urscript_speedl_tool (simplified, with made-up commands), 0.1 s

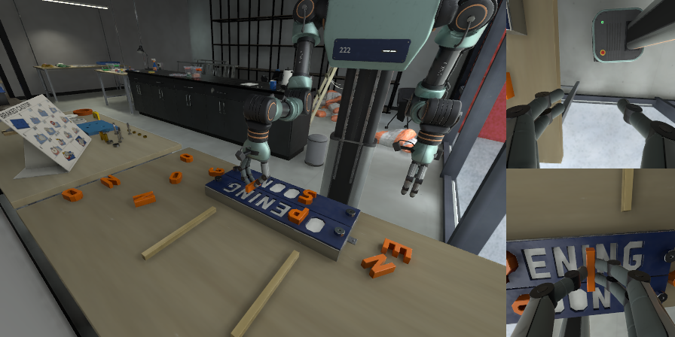R 11 375 625, -5 100 3, -79 -6 60, 6, tips 0 -12 145, 12 12 146, -12 12 146. L 514 373 624, 0 100 0, 59 0 81, 77, tips 0 48 145, 12 -46 147, -12 -46 146. Base. Camera 479, 1 46 89, 100 -3 0

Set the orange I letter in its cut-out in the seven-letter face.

right: speedl(in_tool([0.000, -0.006, 0.002, 0.00, 0.00, 0.00]), a=5)
right: rq_move(255)
right: set_thumb([0.000, 0.000, 0.000])
right: set_index([0.000, 0.000, 0.000])
right: set_middle([0.000, 0.000, 0.000])
left: speedl(in_tool([0.000, 0.000, 0.000, 0.00, 0.00, 0.00]), a=5)
left: rq_move(98)
left: set_thumb([0.000, 0.000, 0.000])
left: set_index([0.000, 0.000, 0.000])
left: set_middle([0.000, 0.000, 0.000])
set_base([0.000, 0.000, 0.00])
